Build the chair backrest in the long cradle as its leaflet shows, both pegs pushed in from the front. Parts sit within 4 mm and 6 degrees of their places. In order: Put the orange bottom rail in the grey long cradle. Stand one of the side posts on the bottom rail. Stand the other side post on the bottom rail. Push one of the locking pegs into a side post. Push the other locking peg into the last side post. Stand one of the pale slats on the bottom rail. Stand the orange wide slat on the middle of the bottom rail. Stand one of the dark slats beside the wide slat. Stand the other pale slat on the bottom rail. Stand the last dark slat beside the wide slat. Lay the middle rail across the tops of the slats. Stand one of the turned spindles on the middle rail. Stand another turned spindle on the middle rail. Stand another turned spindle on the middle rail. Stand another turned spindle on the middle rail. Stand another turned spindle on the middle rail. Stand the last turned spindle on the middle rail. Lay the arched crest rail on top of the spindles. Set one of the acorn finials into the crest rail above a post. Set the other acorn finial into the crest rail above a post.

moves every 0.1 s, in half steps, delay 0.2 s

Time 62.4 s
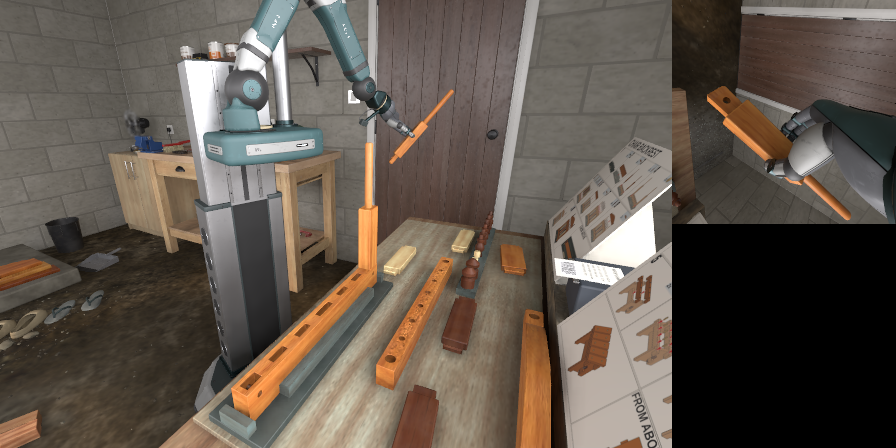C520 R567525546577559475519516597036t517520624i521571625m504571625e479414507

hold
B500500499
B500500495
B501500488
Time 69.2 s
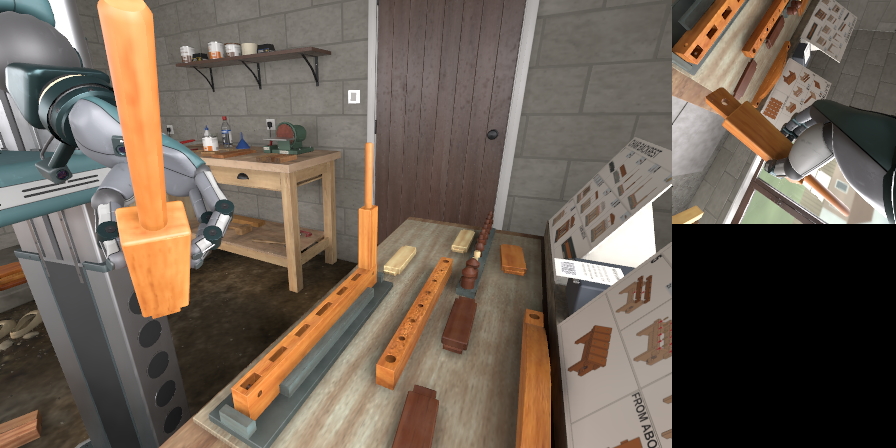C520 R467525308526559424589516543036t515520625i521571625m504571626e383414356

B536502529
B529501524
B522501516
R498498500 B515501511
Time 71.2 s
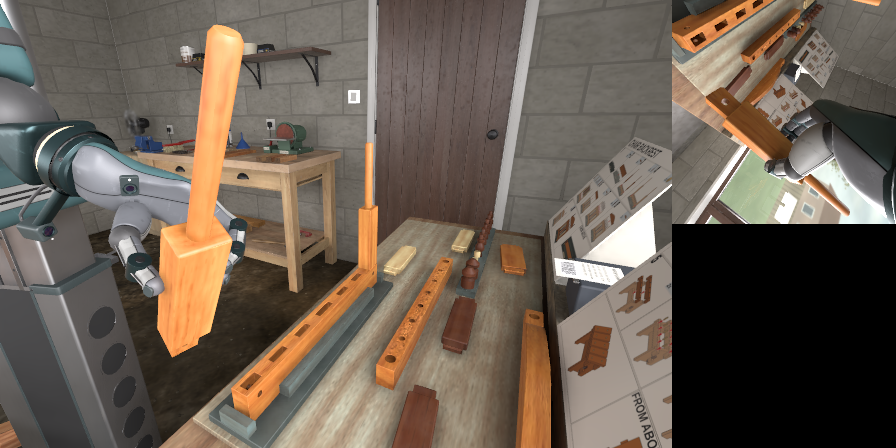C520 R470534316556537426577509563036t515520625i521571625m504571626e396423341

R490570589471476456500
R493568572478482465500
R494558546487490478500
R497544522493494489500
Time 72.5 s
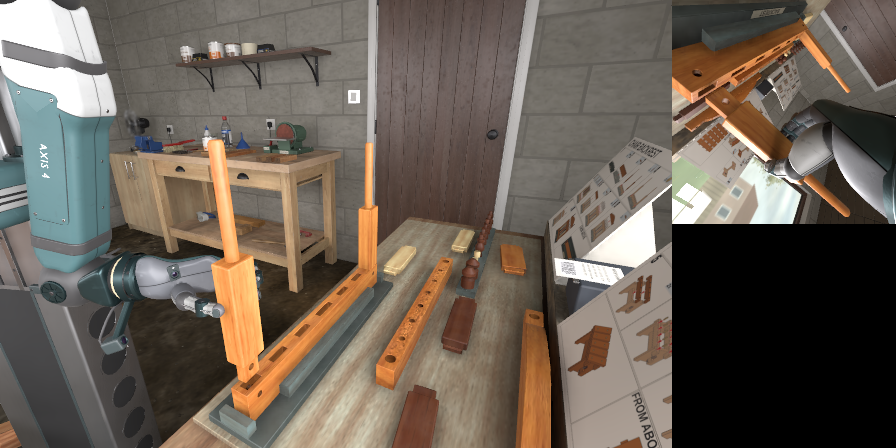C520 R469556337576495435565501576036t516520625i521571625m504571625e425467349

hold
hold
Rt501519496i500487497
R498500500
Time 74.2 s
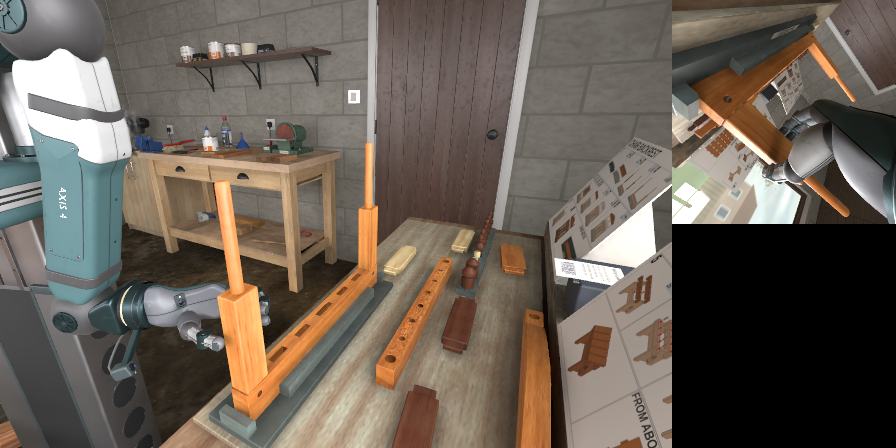C520 R469565338576494435565500576054t515513625i521581626m504581625e427477349

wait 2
R482492516500496500500
R464484530500494500500
R462480531500492500500
R471480524500494500500
R484486514
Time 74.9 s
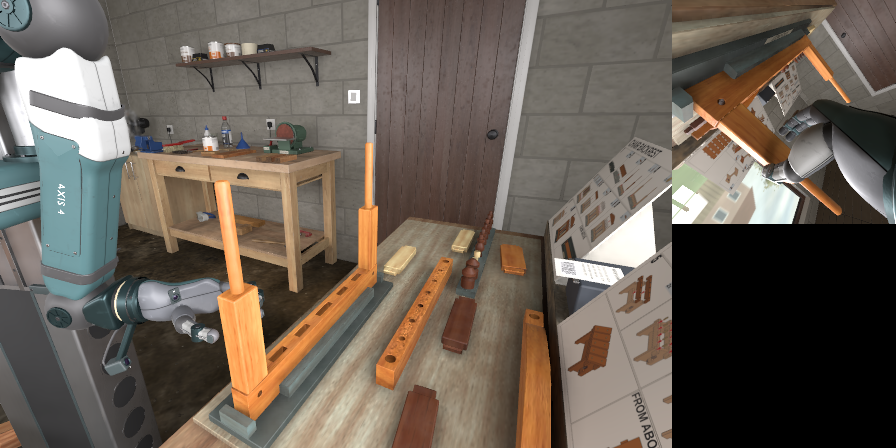C520 R464563342578494438563501578053t515513625i521581626m504581625e427475352

hold
hold
hold
Rt500499500i500501500m500499500
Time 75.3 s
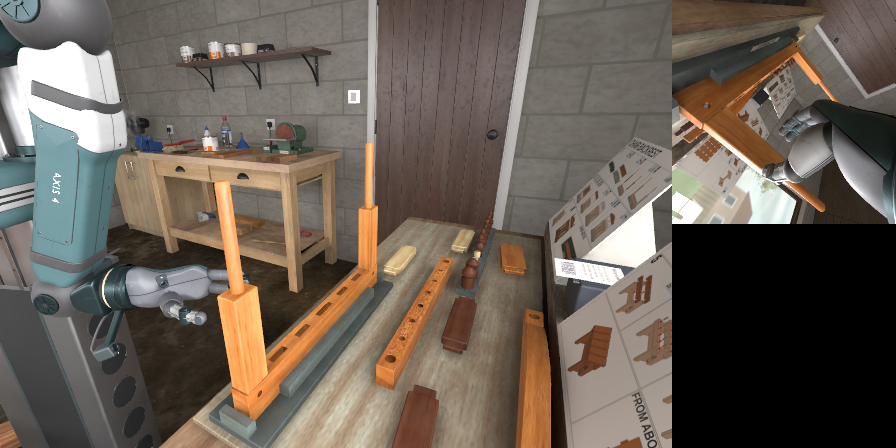C520 R461561344579494439561501579053t515513625i521581626m504581625e426474353

Rt500494501i499507501m500489495
Rt500485501i497516501m500471479
Rt500479499i495520499m501465460
Rt500481497i495517497m502475457
Rm502490473
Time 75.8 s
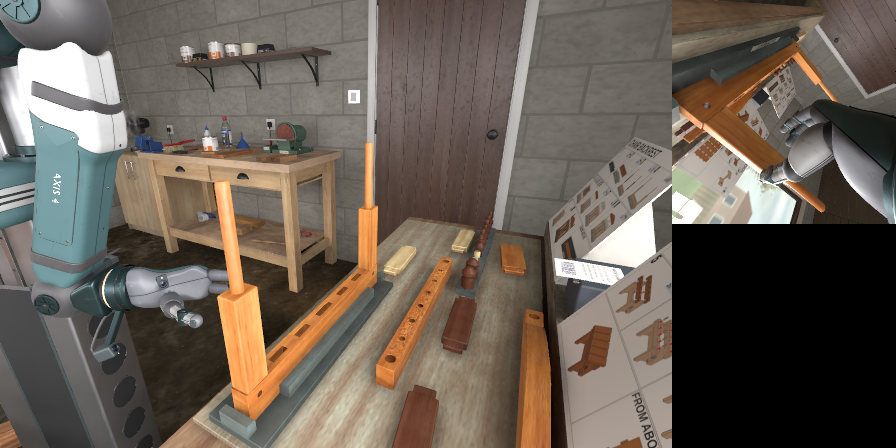C520 R461561344579494439561501579060t515500626i519597627m504553605e427474353

Rm501497489
Rm500500495
Rt500499500
Rm500501497
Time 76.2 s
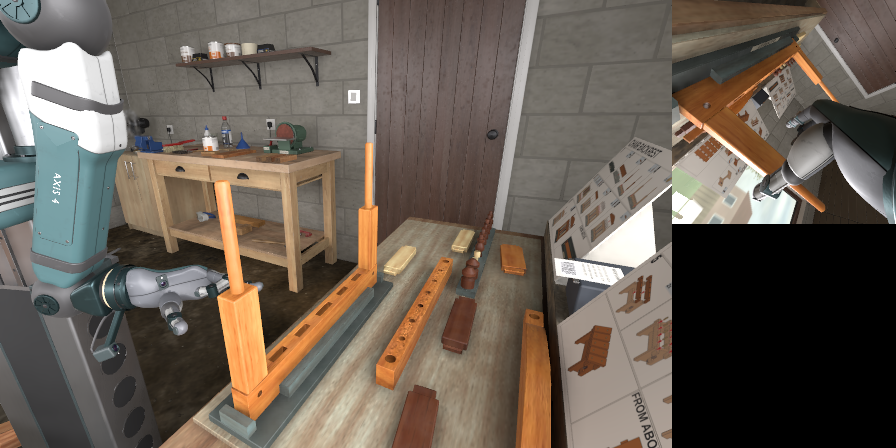C520 R461561344579494439561501579071t515488623i515605624m506543577e427474353

hold
hold
R503466504513500508500t500517502i500489502
R509430507526498516500
R513398512537500523500t500515501i500488501
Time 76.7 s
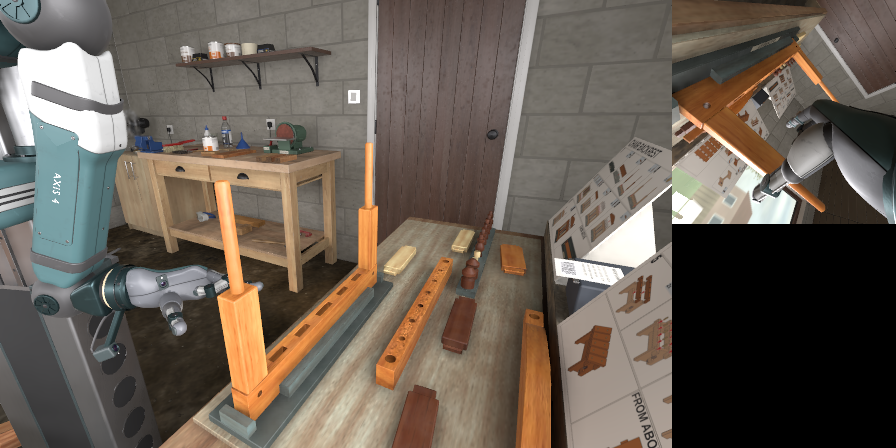C520 R461560344579495439561500579072t515488623i515605624m506544575e426470353

R514380514545502528500t500509500i500489500
R514372514549506529500t500509499i500490499
R517374512549508529500t500512500i500490500
R519376513547510528500t500511500i500489500
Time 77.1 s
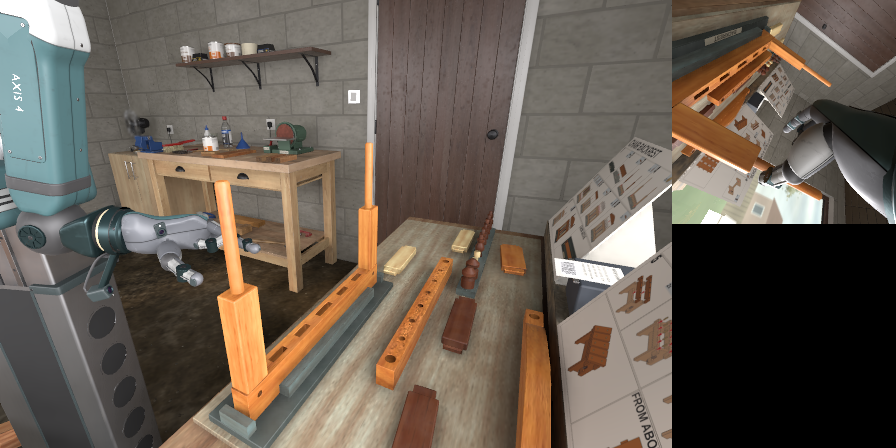C520 R464539347577527442562488577045t515506625i515589626m506544575e405431354

R518376514546512530500t500510500i500488500
R517386512543514528500t500509500i500488500
R511412509531512522500t500508500i500495500
R507444507520508515500t500502500i500495500
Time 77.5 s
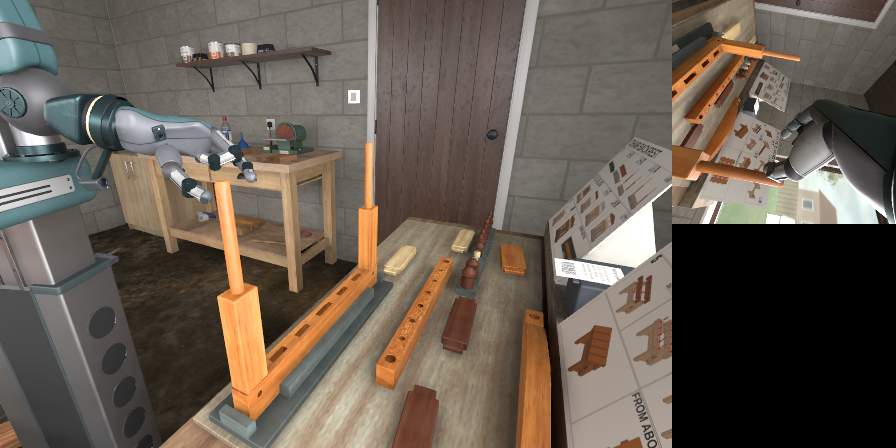C520 R468515350563560451572477566026t515519625i515575626m506544574e369408354

R505474505t500503500i500496500
Rt500503499i500495499
R500500500500500500500t500502500i500498500
Rt500505499i500495499m500500499
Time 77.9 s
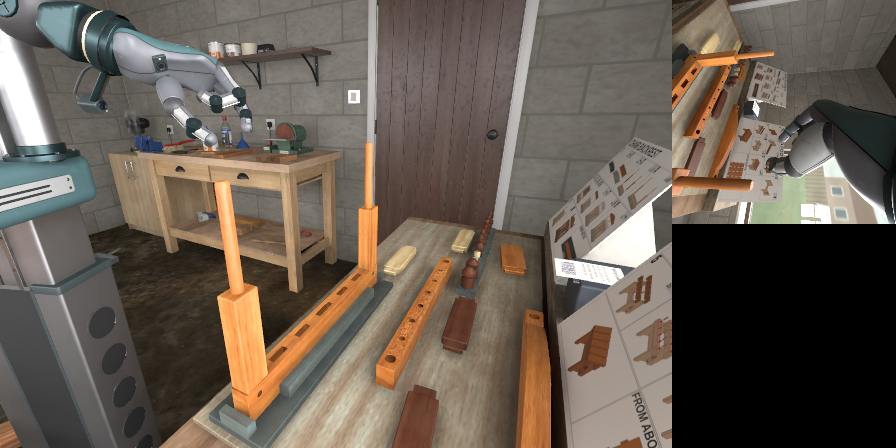C520 R469505351555571457577476559017t515524625i516569626m506544574e360406354

Rt500501500i500499500m500500499 B499500498
Rt500499500i499500500m500499500 B493500490
Rt500498500m500500501 B483500478
R500502502 B473501465
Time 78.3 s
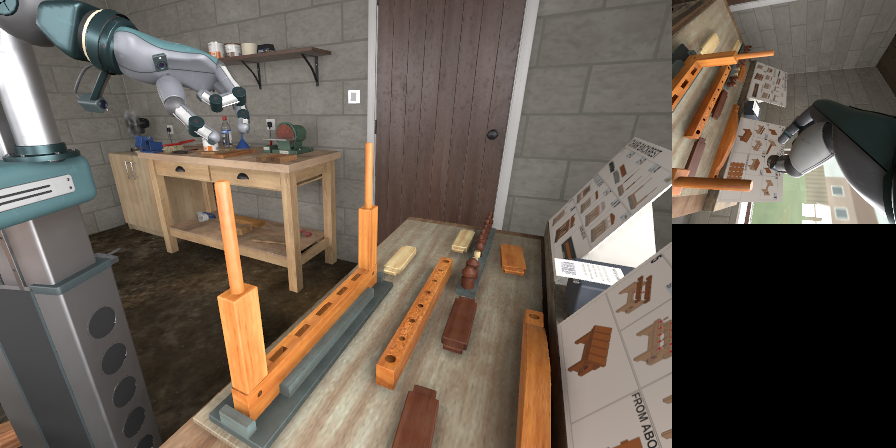C520 R469505351555571456577476559012t515528624i516565625m506544574e360406355

Ri500501500 B464501454
R500500500 B457502444
B450503435
R500500500 B446503428
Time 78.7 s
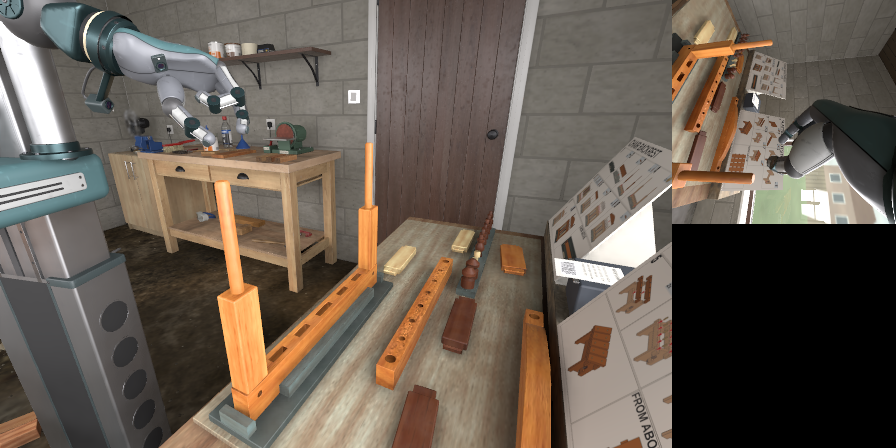C520 R468505349550571450584476550015t515526624i515567625m506544575e362406367

R500500500 B443504425
B442504423
B443504424
B446504428
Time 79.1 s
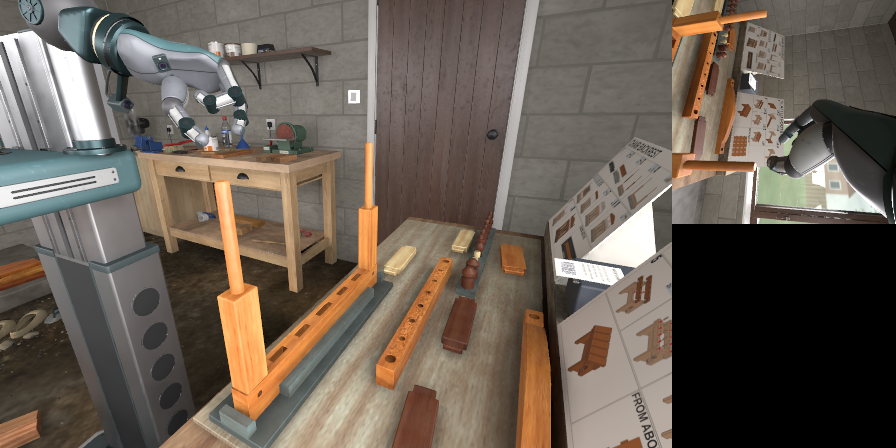C520 R467505345538571441592476530015t515526624i515567625m506544575e367406386

B450503433
B455503442
B463502452
B472502463
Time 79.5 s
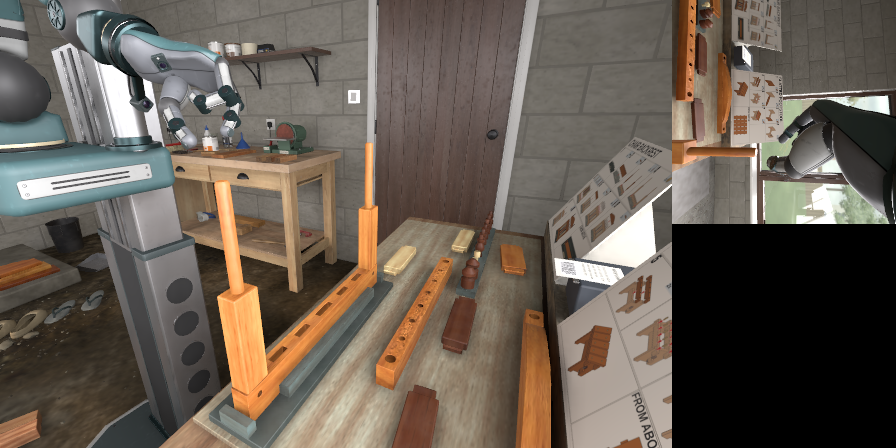C520 R466505342525571434597476510015t515526624i515567625m506544575e376406402

R498500498 B482501477
B491501490
R500500500 B495501503
B492501515
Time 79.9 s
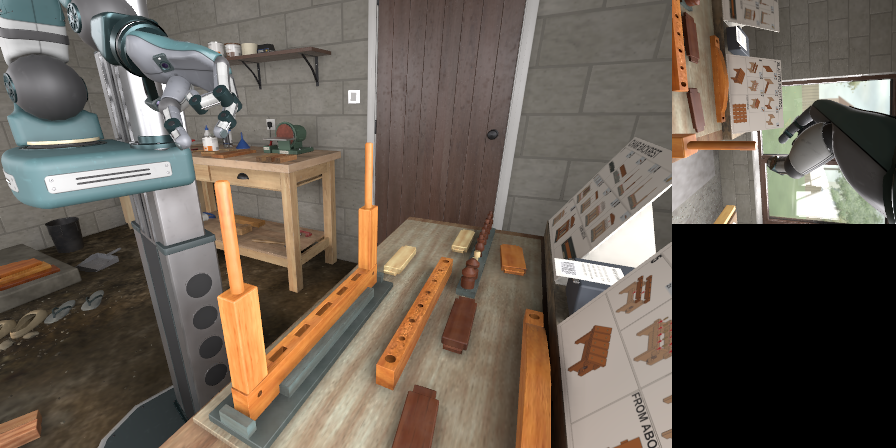C520 R466505341518571432597476501015t515526624i515567625m506544575e381406408

B484500529
R505500505 B475500545
B468499558
B463498569
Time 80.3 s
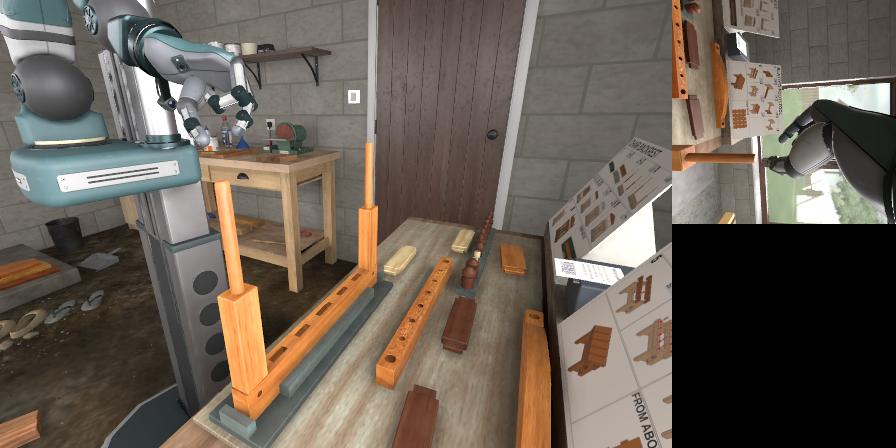C520 R473505349522571433597476506015t515526624i515567625m506544575e387406413

R500498502 B460498576
B457497580
B456497582
B457497581
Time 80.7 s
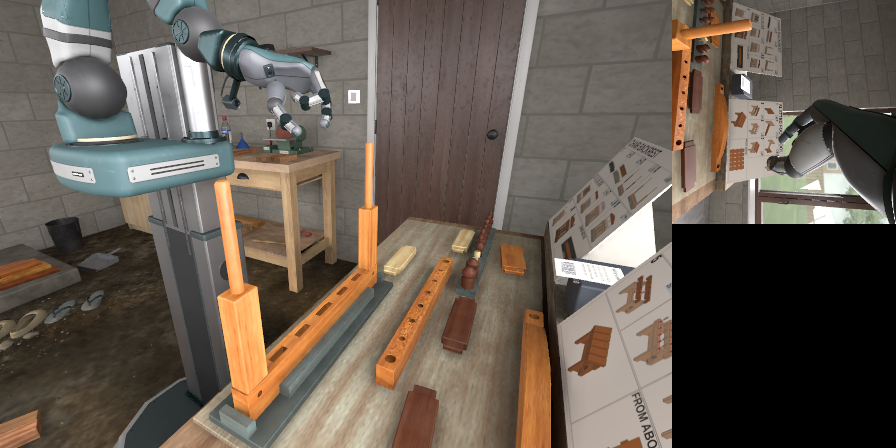C520 R498505381534571439594476524015t515526624i515567625m506544575e401406428

R498500502 B459497576
B463497569
B468497559
B474498547
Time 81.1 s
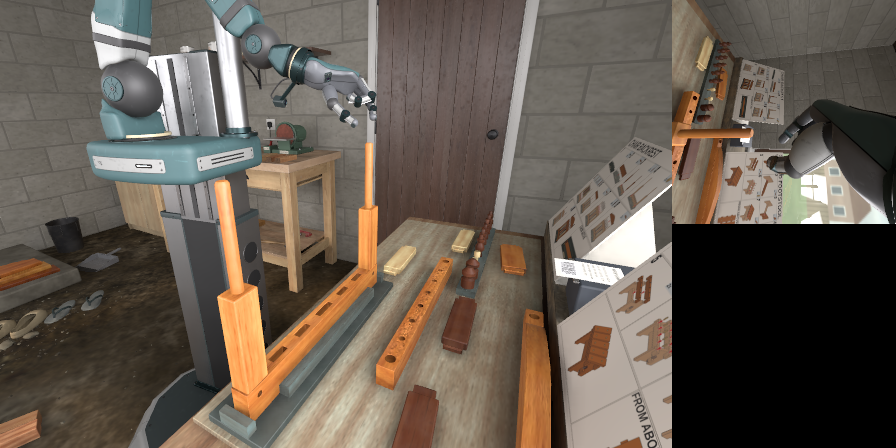C520 R517505423547571448586476545015t515526624i515567625m506544575e412406446

R498500498 B482498532
R499500496 B490499517
hold
R499498496
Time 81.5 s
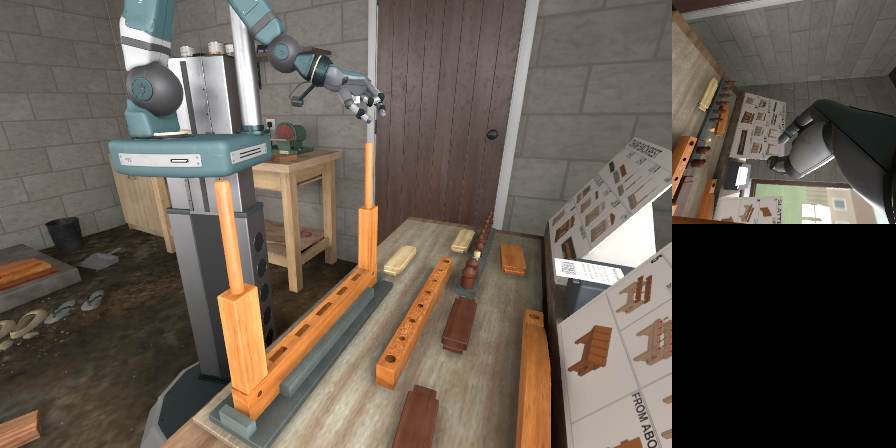C520 R524505448553571454580476555015t515526624i515567625m506544575e416406455

hold
hold
hold
hold
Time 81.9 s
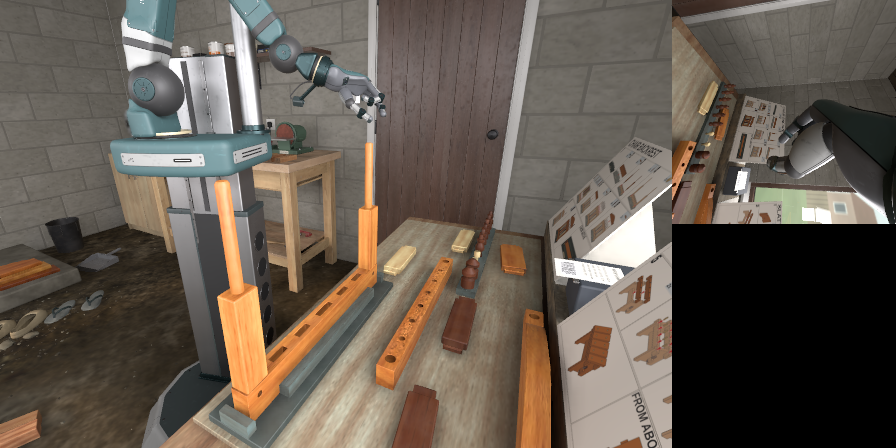C520 R524505447553571454580476555015t515526624i515567625m506544575e416406455

R519520494507504505500 B500500500
R542544487515510508500
R569570481523516513500
R586586475528520516500
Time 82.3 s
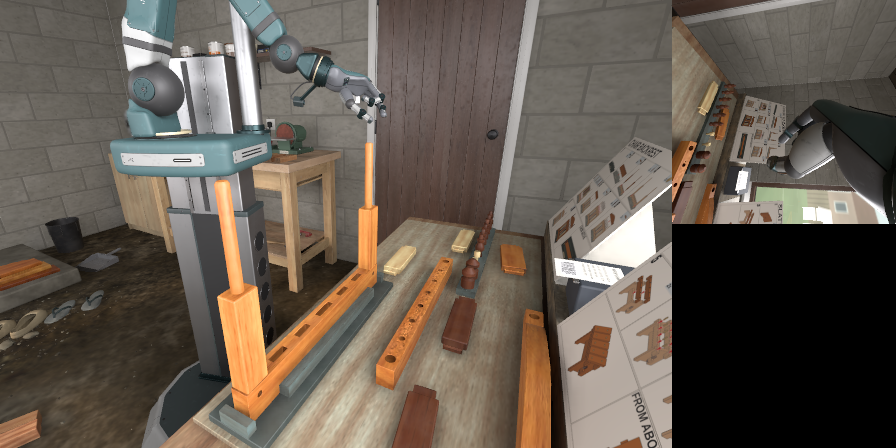C520 R526508447551574455582476553015t515526624i515567625m506544575e422407455

R592594474530524518500
R592598474530524518500
R592598474530526516500
R592598474530526516500
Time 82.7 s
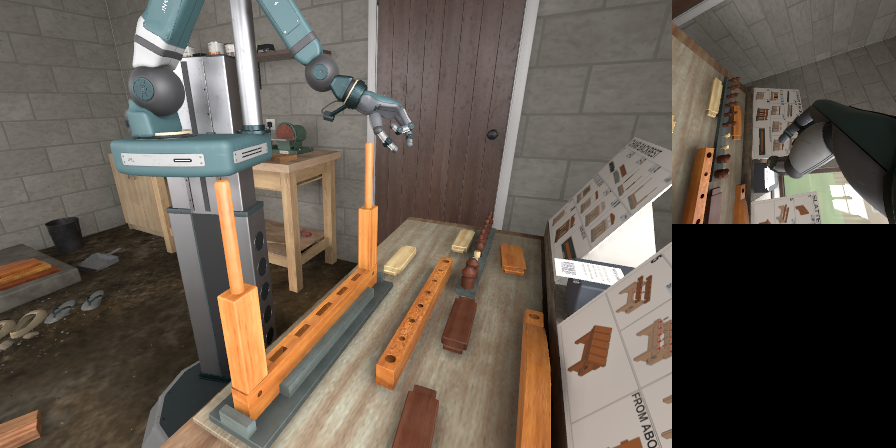C520 R543527442534587465591478535015t515526624i515567625m506544575e447419451

R594598474528526516500
R594598474528528516500
R594598472528530516500
R590596473526528516500
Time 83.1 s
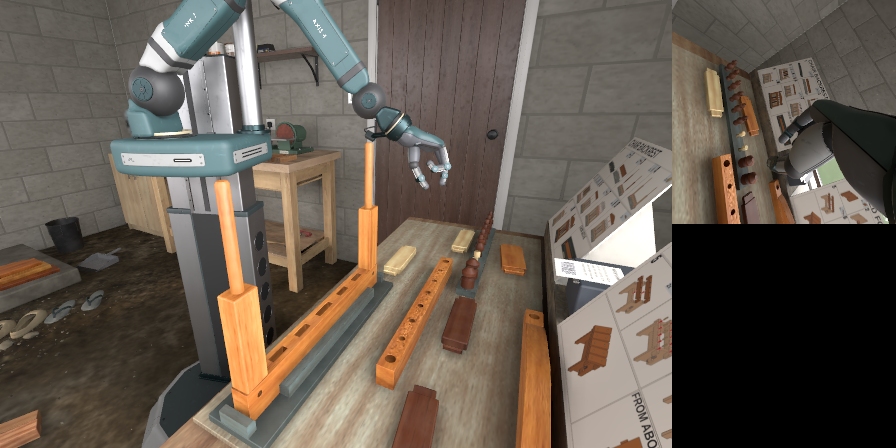C520 R562548437517596480598485512015t515526624i515567625m506544575e467440447

R582592474523526513500
R571586479519522511500
R546570486511516506500
R521552493506508503500
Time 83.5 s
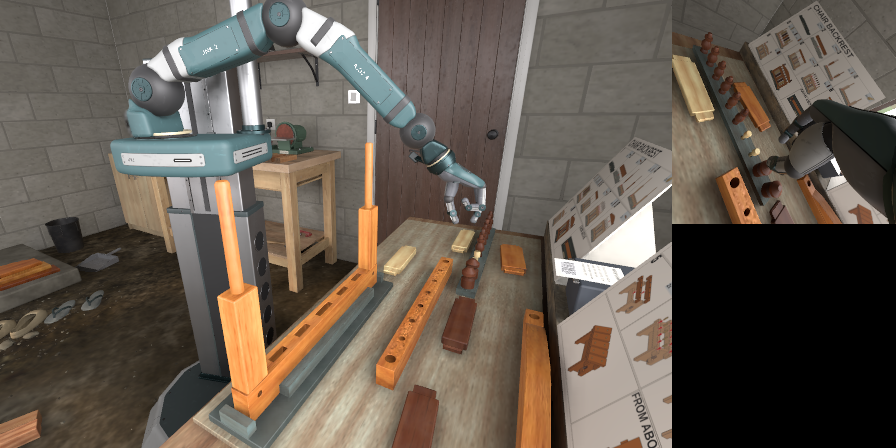C520 R580569432502600496599497490015t515526624i515567625m506544575e480469444

R506526497
hold
R502498500500500498500
hold
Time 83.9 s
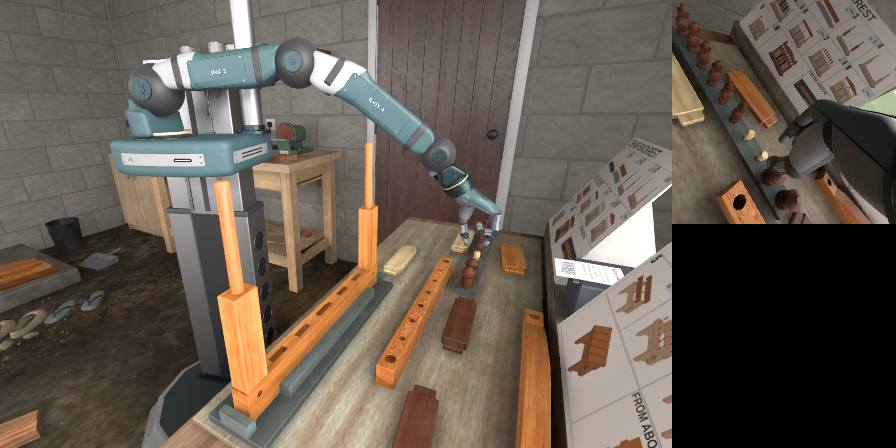C520 R584578431499600500599501485015t515526624i515567625m506544575e482479443

R500502500
R500524502
R500544502500500498500
R502552502
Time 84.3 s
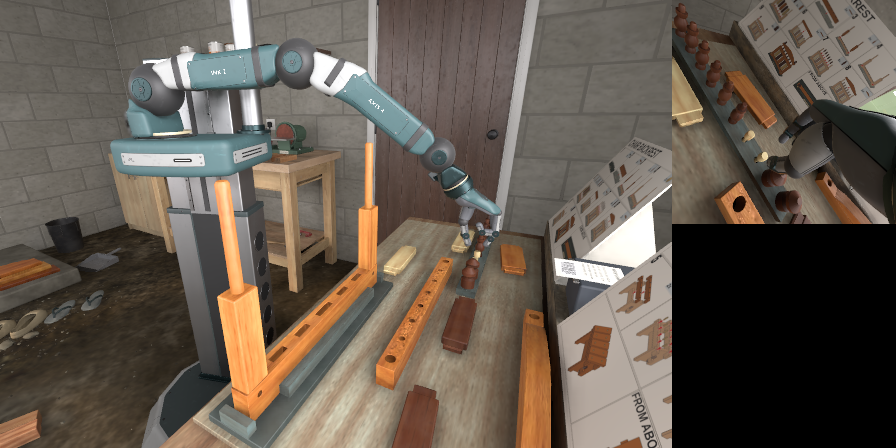C520 R585580431500600500599500485015t515526624i515567625m506544575e482480443

R500546500
R498528500
hold
hold
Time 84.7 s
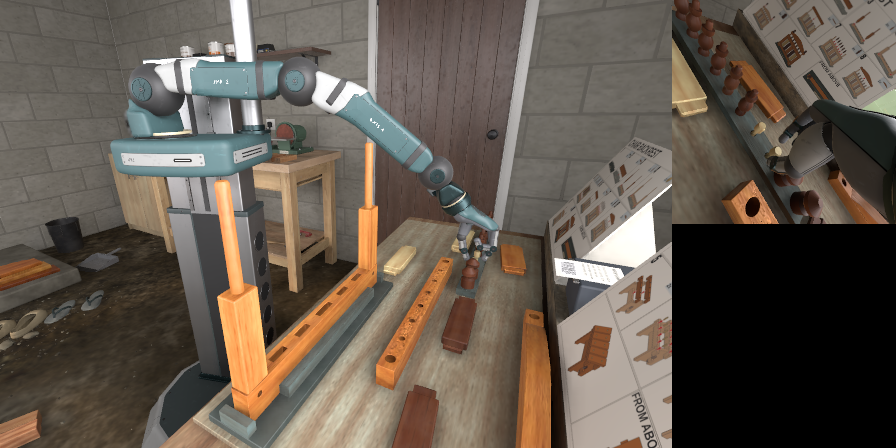C520 R585589431500600500599500485015t515526624i515567625m506544575e482488443

Rt500504500i500496500
hold
Ri500496500
Rt500503500i500495500
R500500500t500503500
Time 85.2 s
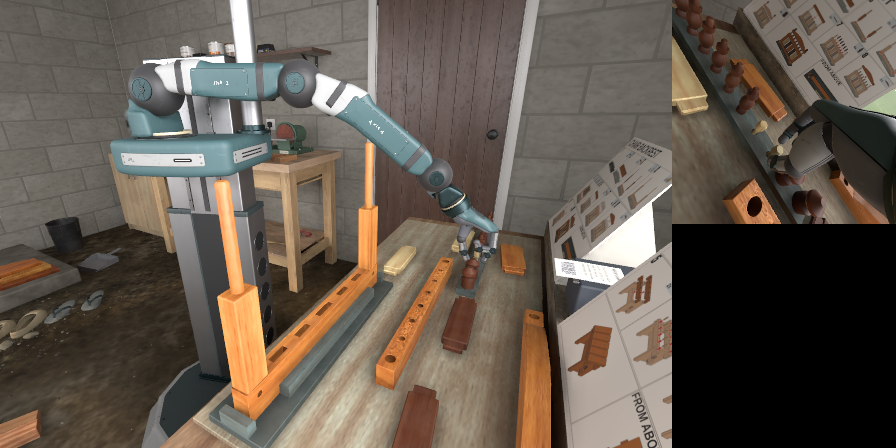C520 R585589431501600500599499485010t515529624i515564625m506544575e482488443

Rt500503500i501495500
Rt500503500i501495500
Rt500503500i501495500
Rt500503499i500497499m500500499
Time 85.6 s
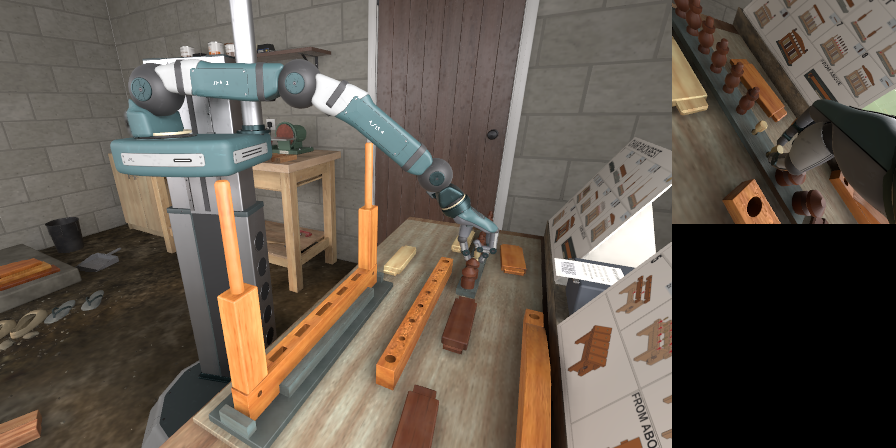C520 R585589431501600500599499485005t515532624i516560626m506544575e482488443

Rt501507498i501493497m500500497
Rt501511497i502490496
Rt501511497m500500497
Rt501512496i502489496m500500497
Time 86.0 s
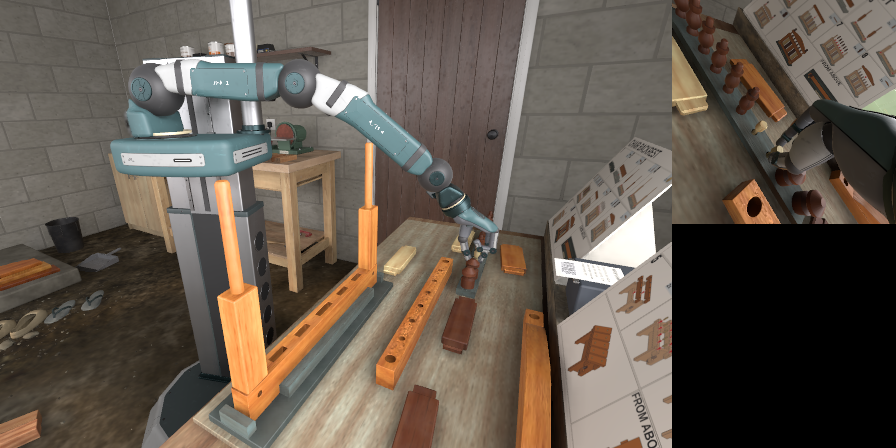C520 R585589431501600500599499485004t516533624i516558625m506544573e482488443

Ri501489496m500500497
Rm500500497
R500494500t501512497i501488496m500500497
R500468500m500500497
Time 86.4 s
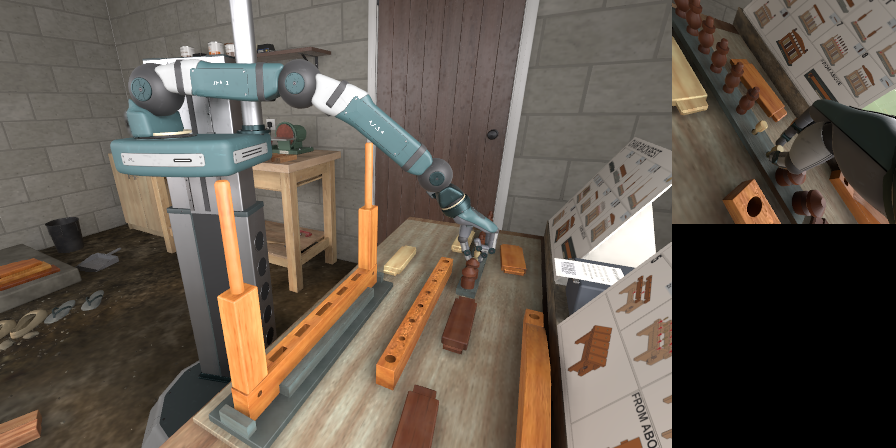C520 R585589431501600500599499485002t516534624i516558625m506544569e482488443

R498436500504504503500m500500497
R490402497514516514500t501512496m500500497
R483378494523530525500
R477366489528540530500m500500497
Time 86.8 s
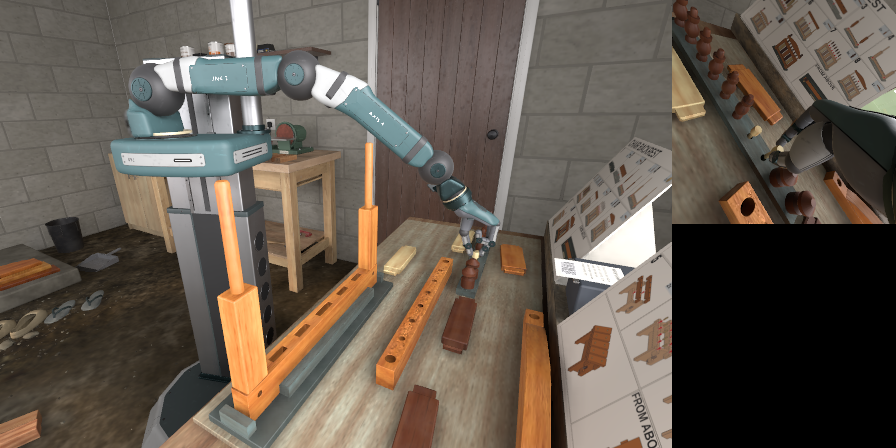C520 R584580431499600502598501482003t515534624i516558625m507544566e482478443

R468368486528548530500
R443384470527554524500
R417410453522558517500
R393446438518558504500
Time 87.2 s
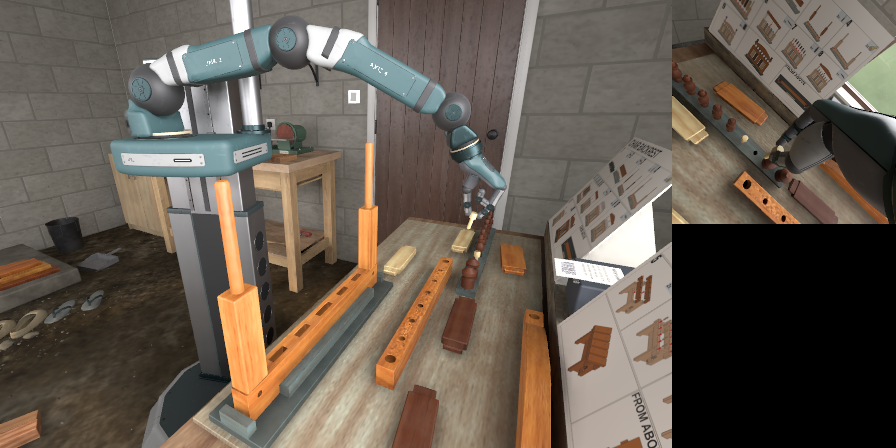C520 R578553430484596524586525456003t515534624i516558625m507544563e477461441

R378480428515556496500
R372504427511552489500
R373514425508550487500
R371516425508550485500
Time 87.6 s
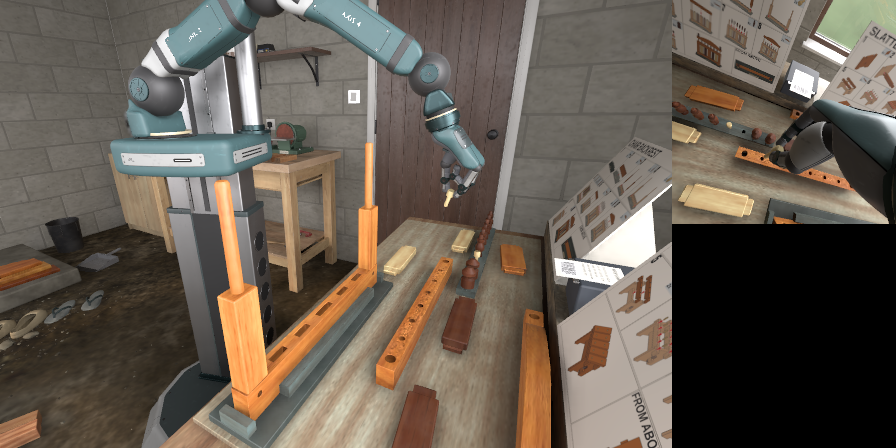C520 R556543417497591541562533429002t515534624i516558625m507544563e463438435

R371516425508550485500
R371518425508552485500
R373518425506552483500
R373518425506554483500
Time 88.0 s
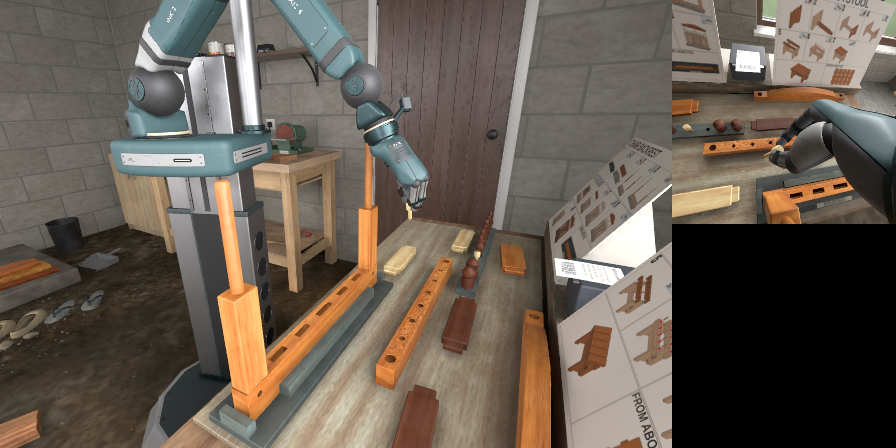C520 R531546402524588542536532412002t515534624i516558625m507544563e450426430

R370518427507554481500
R370518427505556480500
R372520427505556480500
R372520427505558478500
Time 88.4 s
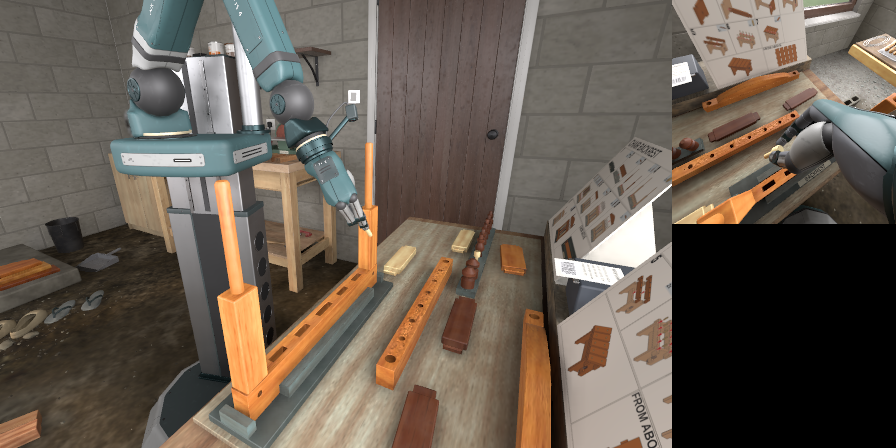C520 R506550387550581531504534406002t515534624i516558625m507544563e439422423

R372522427503558478500
R376534427495556473500
R382550428486554466500
R396572428475550460500
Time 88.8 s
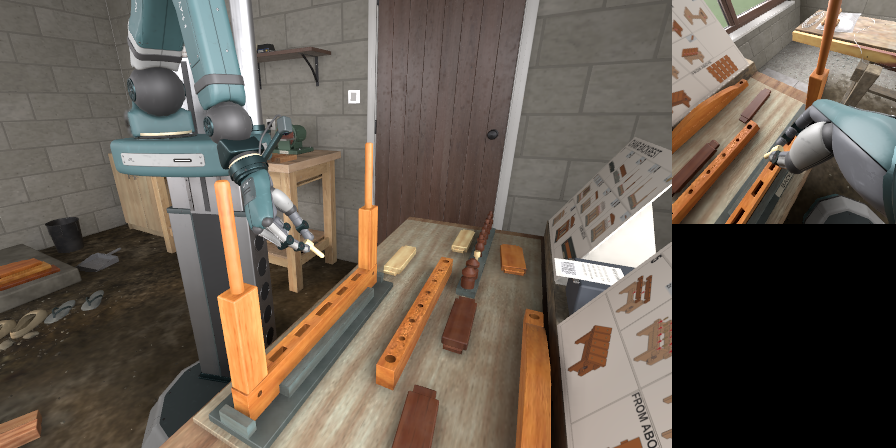C520 R481553372571570507472538412002t515534624i516558625m507544563e433425412

R412590432463542457500
R431602441455532456500
R448604451451524459500
R459602456453518462500
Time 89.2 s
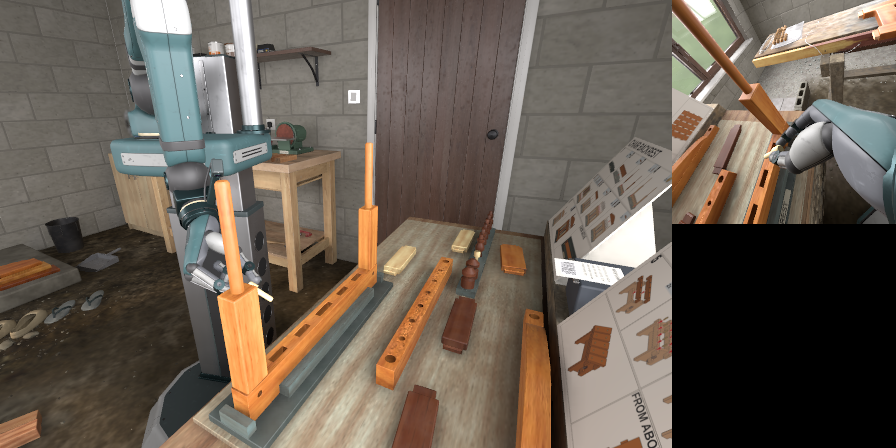C520 R462568357585544471454533417002t515534624i516558625m507544563e435457386

R465600459457516462500
R478578467474512466500
R493544477497506475500
R502516486508504487500
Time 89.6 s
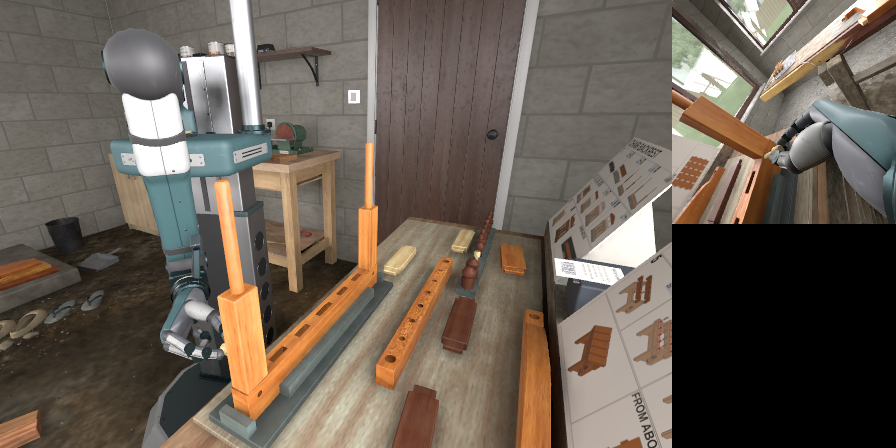C520 R455587347587506452451520415002t515534624i516558625m507544563e432497378

R501506494
hold
R498502498500500500500
R500500500
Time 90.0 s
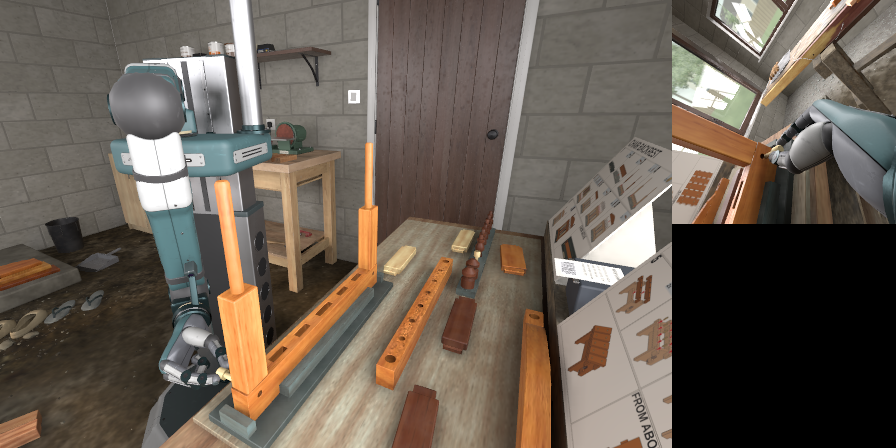C520 R455590345587500450452526416002t515534624i516558625m507544563e432499378

hold
R500500500504500499500
R500498498511502495500
R502498498513502494500
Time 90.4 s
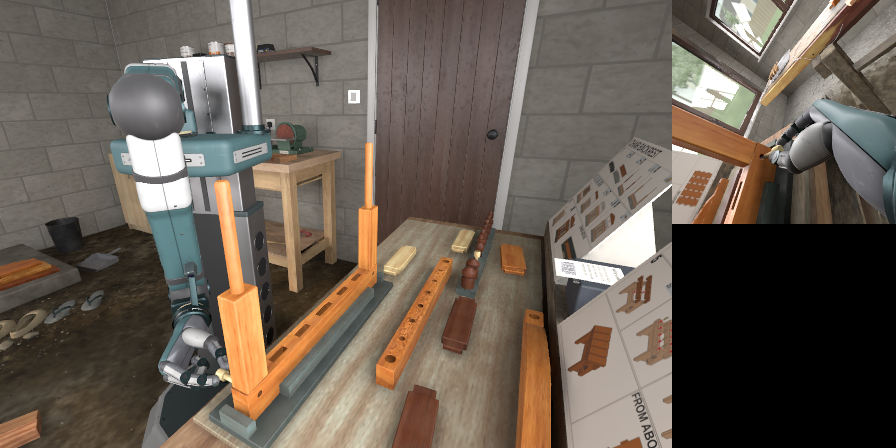C520 R455590344587500450452527417002t515534624i516558625m507544563e432499378

R504498499513502492500
R504498499513502492500
R502498498513502494500
R502498498513502494500
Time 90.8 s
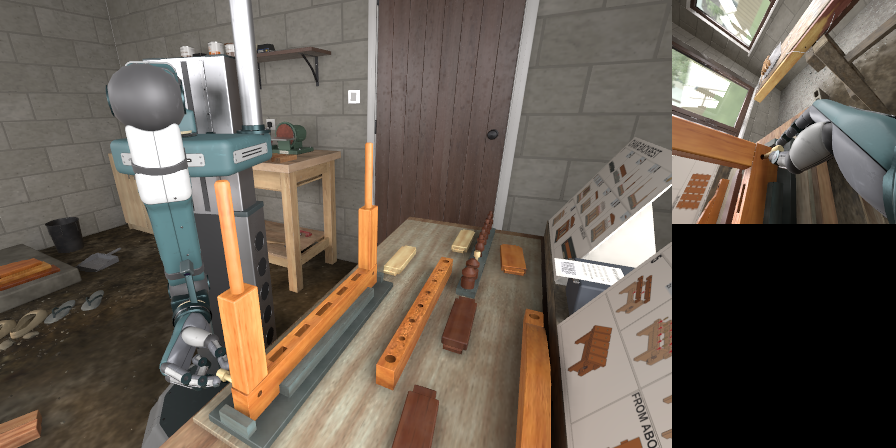C520 R456590344586500449453538420002t515534624i516558625m507544563e433495378

R502498498513502494500
R509498495513502494500
R515500492513500494500t502512497m500501500
R513500494
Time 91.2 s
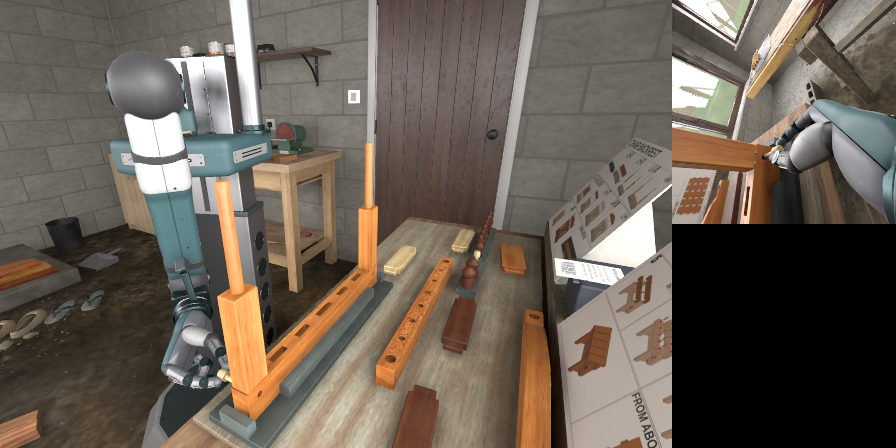C520 R457590343585501448454548425002t515534624i516558625m507544563e434491378

hold
hold
hold
R511500493502500498500
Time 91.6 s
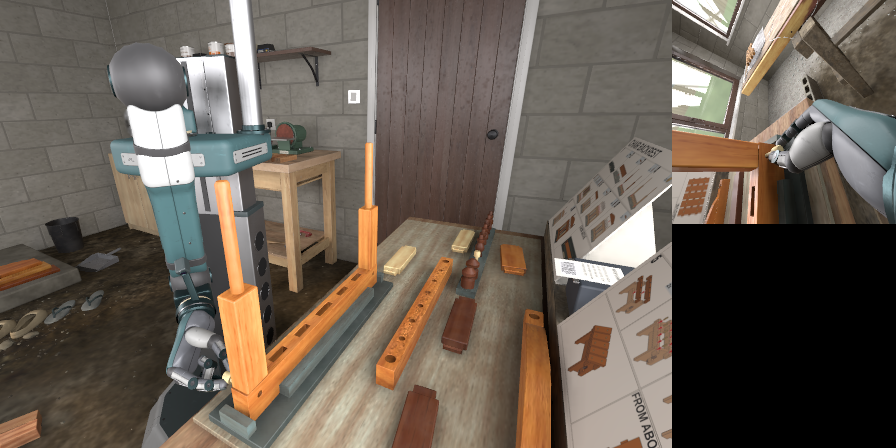C520 R459590342585501448455551427003t516534624i516558625m507545563e435490379

R522500485504498497500
R526500483508498497500
R522502487511500495500t501509497i501491497
R513500492t500503499i500497499
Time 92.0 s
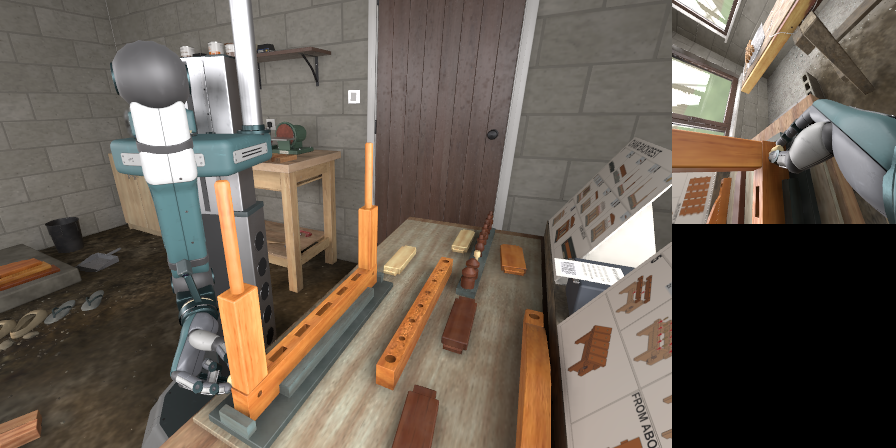C520 R462590340586502449456554428003t516534624i516558625m507545563e436488380

Rt500499500i500501500
Rt500497500i500503500
R502500498500500500500t500495500i499505500
Rt500489500i500511500m500498503
Rt499487500i499513499m500499503
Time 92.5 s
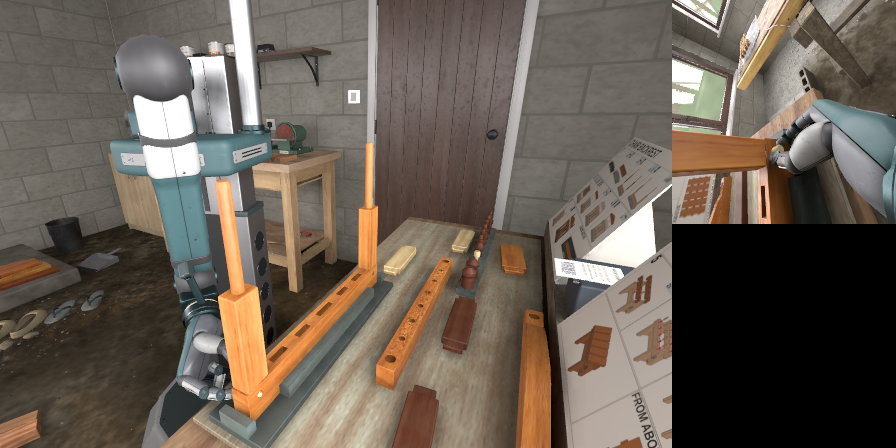C520 R464590339586502449457557430005t516532624i516560625m507545563e437487380

Rt499487500i499512499m500499508
Rt499491500i499510500m499500508
hold
Ri499509502m500500502
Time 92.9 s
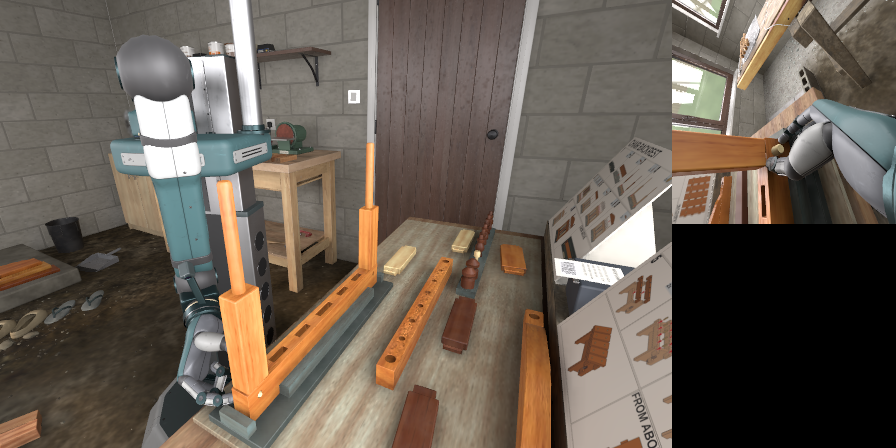C520 R464590339586502449457557430020t515521624i515567624m507543568e437487380

Rt500500501i499510502m500500502
Rt500505501m500500502
Rt500506501
hold
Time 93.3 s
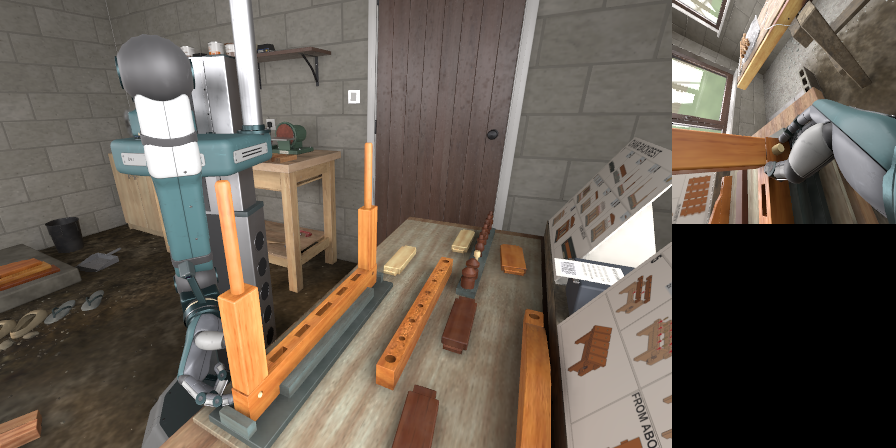C520 R464590339586502449457557430024t514518624i515569625m506543573e437487380

Ri499509502
R500500498
Rt500501499
hold
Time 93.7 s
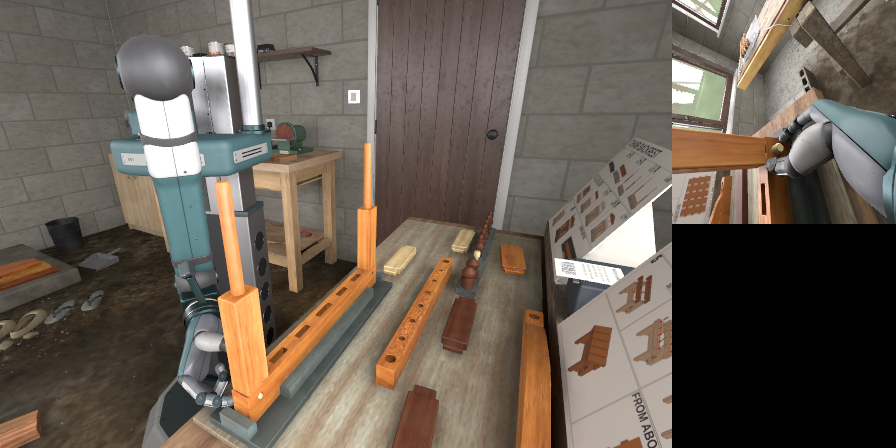C520 R464590339586502449457557430019t515523625i515570626m506543574e437487380

hold
R485502506500502500500
R472498516500504502500i499507500
R472480527501502506500
R487458539504496513500t500499500i500497499
